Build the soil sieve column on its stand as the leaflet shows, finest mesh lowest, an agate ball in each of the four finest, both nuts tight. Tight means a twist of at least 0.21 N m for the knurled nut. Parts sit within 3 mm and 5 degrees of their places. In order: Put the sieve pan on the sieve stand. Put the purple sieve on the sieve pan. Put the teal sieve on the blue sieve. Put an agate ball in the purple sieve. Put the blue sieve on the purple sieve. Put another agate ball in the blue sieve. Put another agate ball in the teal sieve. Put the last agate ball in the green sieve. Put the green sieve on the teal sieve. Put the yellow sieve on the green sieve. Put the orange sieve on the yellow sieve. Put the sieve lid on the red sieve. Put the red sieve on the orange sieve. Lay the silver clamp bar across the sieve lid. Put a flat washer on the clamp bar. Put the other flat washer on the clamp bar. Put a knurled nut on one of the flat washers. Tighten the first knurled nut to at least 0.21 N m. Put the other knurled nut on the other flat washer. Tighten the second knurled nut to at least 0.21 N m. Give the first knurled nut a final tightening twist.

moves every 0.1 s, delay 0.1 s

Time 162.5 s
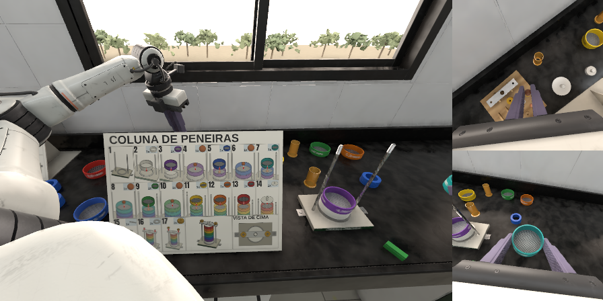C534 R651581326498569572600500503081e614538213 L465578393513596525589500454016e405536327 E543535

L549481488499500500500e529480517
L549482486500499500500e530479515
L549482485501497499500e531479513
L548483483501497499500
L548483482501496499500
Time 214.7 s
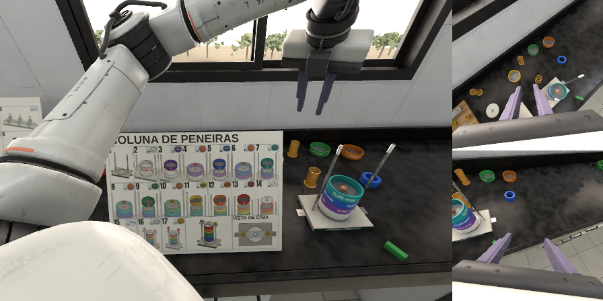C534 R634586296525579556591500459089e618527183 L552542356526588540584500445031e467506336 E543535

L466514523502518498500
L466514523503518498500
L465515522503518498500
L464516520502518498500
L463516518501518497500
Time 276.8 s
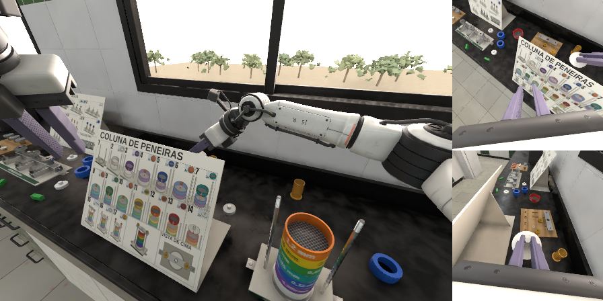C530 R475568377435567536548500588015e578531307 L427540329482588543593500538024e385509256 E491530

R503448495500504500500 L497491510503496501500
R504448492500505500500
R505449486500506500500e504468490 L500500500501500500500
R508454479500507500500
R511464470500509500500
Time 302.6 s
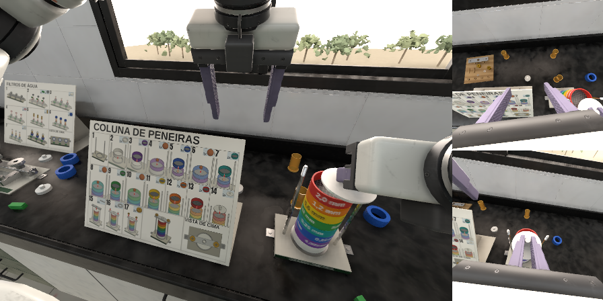C534 R554551307517567572597501476016e611498228 L510536335507590543599500484089e433495313 E525534

R503503507
R506509520
R506515524
R504517516e497507510
R501516506
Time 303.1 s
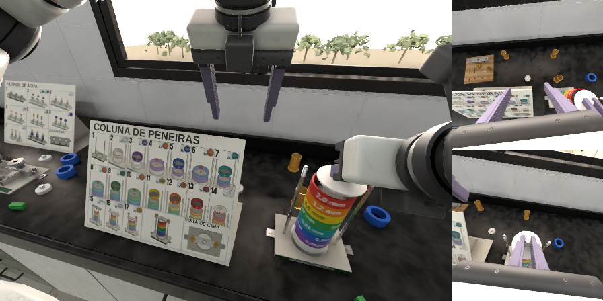C534 R557557315517567572597500476015e611502232 L510536335507590543599500484089e433495313 E525534

R500514501
R500510500500500500500
R500510499
hold
R501508499498500502505
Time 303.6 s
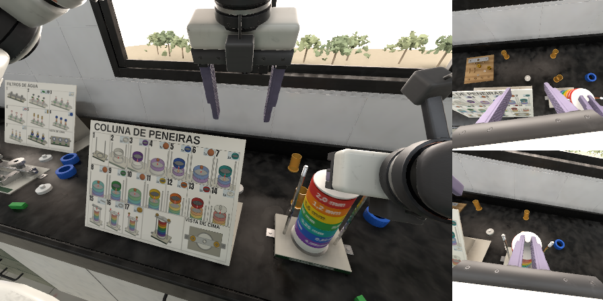C534 R557559316518566573597499476016e611502234 L510536335507590543599500484089e434495314 E525534

hold
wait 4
R501503499
R500499500
R500497501
R500498501
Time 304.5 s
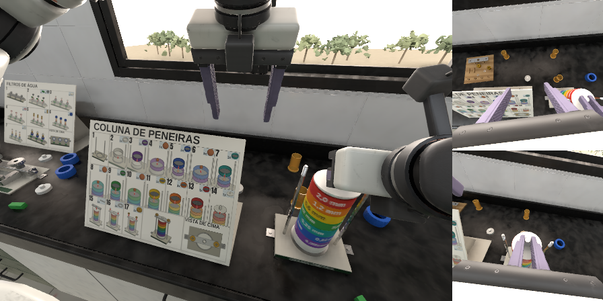C534 R557559315518567572597500476016e611502234 L510536335507590543599500484089e433495313 E525534

R500500501
R500503501
R500504500
R500504500
hold
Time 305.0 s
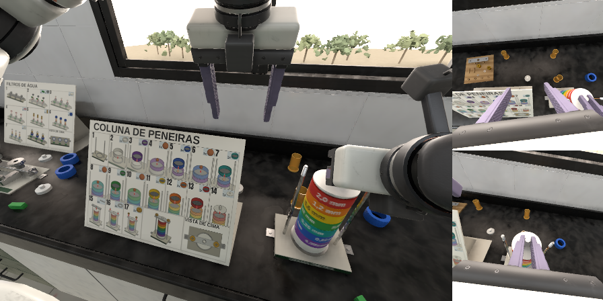C534 R557559316517567572597501476016e612503234 L510536335507590543599500484089e433495313 E525534

hold
hold
R500502500499500500514
hold
hold
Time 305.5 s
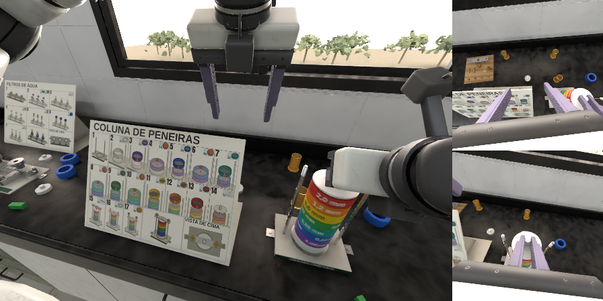C534 R557559316517567573597500476016e612503234 L510536335507590543599500484089e433495314 E525534

R500501500
R500496498
R499487497
R500480497
R502479496e499490489
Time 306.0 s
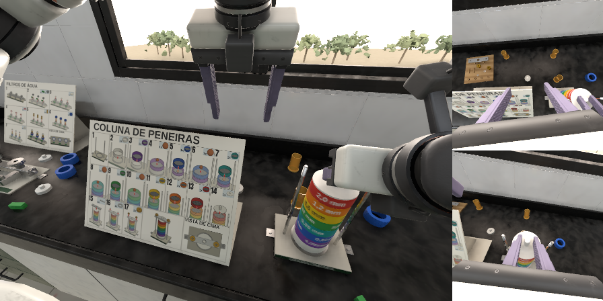C534 R556557315517567572597500476030e611502233 L510536335507590543599500484089e433495313 E525534

R509477499501500499500
R518473504
R525472508501500500500
R530473510
R528477510500501500500
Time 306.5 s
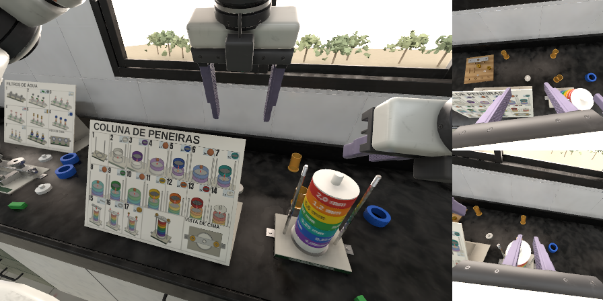C534 R565542316518566573597500476030e615501223 L510536335507590543599500484089e433495313 E525534

R521483508499501500500
R512489506499500500500
R505495503
hold
hold
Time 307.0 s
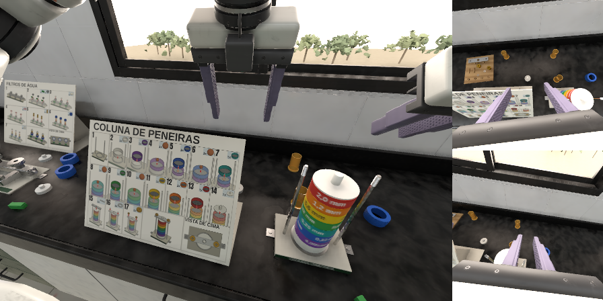C534 R573536319518567572597500476030e617501221 L510536335507590543599500484089e433495313 E525534

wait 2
B499500496
B499500490
R501500499 B499500483
B498500477
L501500500 B497500470
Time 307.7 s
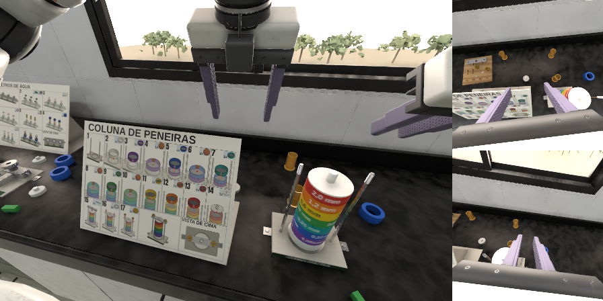C534 R573536319518567572597500476030e617501221 L510536335507590543599500484089e434495313 E525534

R500500499 B497500463
B497500456
L501500500 B496500451
R501500500 B496500446
B495501440
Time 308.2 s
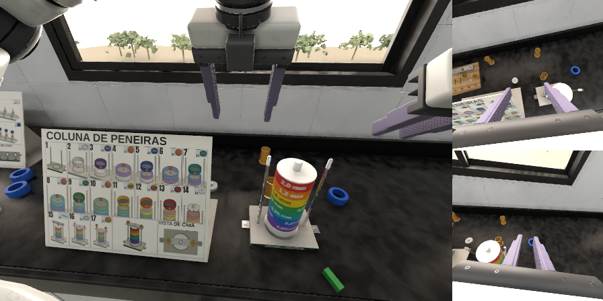C534 R573536319518567572597500476030e617501221 L510536335507590543599500484089e434495313 E525534

L501500500 B495501435
B494500431
B494500428
B494500424
R500500499 B494501421
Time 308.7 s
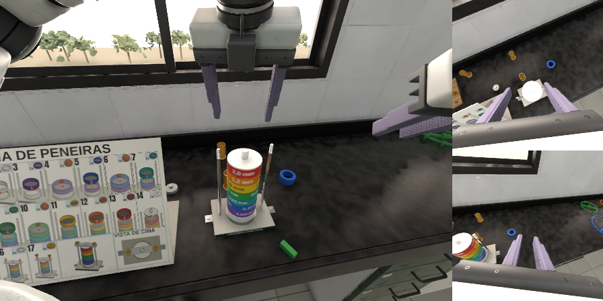C534 R573536319518567572597500476030e617502221 L511536335507590543599500484089e434495313 E525534

R500500499500501500500 B494501419
B494501418
B493500417
B493500416
B493500416
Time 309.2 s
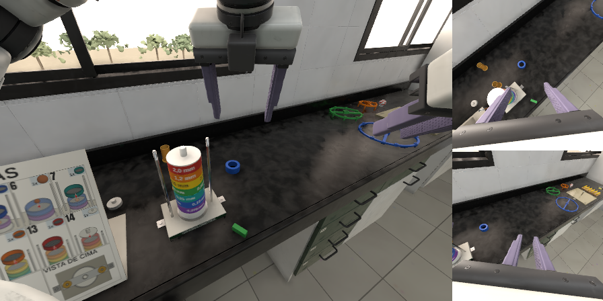C534 R573536319518567572597500475030e617501221 L511536335507590543599500484089e434495313 E525534

B494501417
B494501418
B494501420
B494500422
B494500425
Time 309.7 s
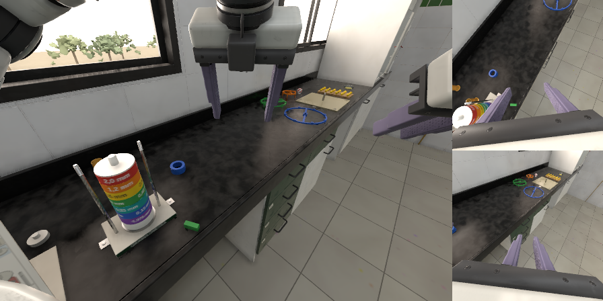C534 R573536319518567572597500475030e617501221 L511536335507590543599500484089e434495313 E525534

B494500429
B494500433
R499500501 B495500438
B496501443
B496501448
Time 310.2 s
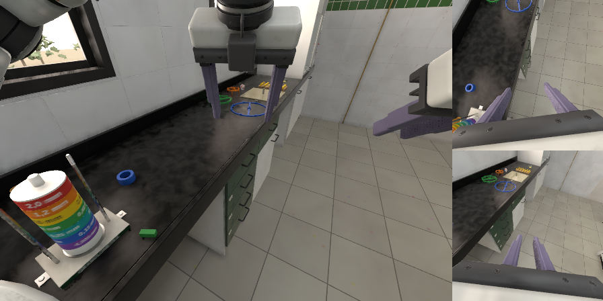C534 R573536319518567572597500475030e617502221 L511536335507590543599500484089e434495314 E525534

B496500453
L499500500 B497500459
B497500465
R499500501 B498500472
L499500500 B498500479
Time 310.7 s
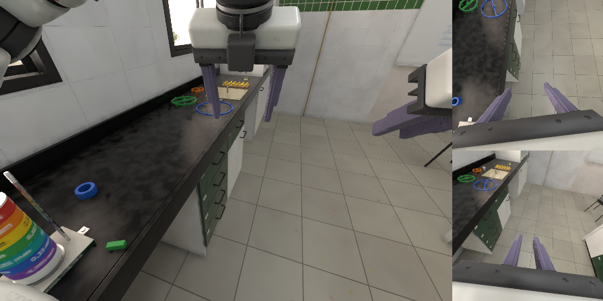C534 R573536319518567572597500475030e617501221 L511536335507590543599500484089e434495314 E525534

B499500486
R499500501500499500500 L499500500 B500500493
B498500501
B490500509
B481500516
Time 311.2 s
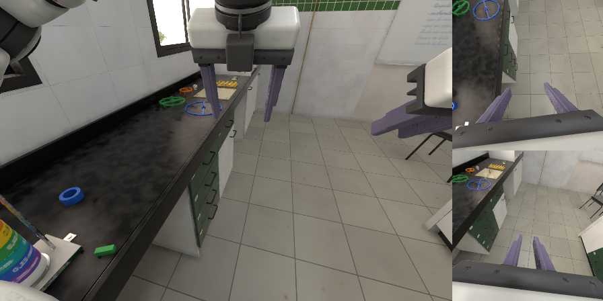C534 R573536319517567572597500476030e616501221 L510536335507590543599500484089e432495312 E525534

B471499524
B463499532
L499499499500499500500 B455498539
B448498544
R499499499 B442498549
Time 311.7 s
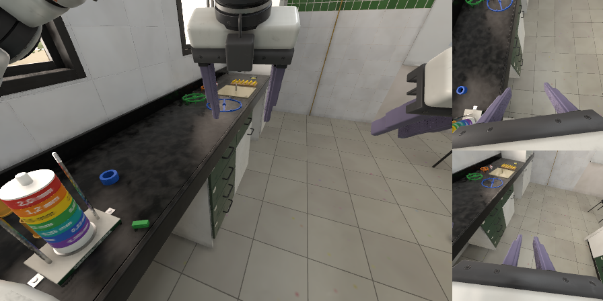C534 R573536319517567572597500476030e615501220 L510536335506590543599500485089e430495309 E525534

B438497554
L499500500 B435496557
R500500500 B432496559
L500500499 B431496560
B432496559
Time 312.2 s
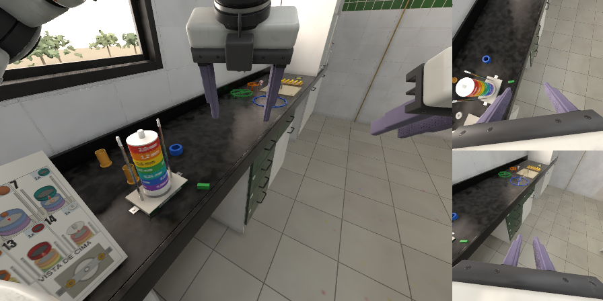C534 R573536320518567572597500476030e617501221 L510536335507590543599500485089e433495313 E525534

B434496558
B437497555
B441497551
B446498546
B453498541
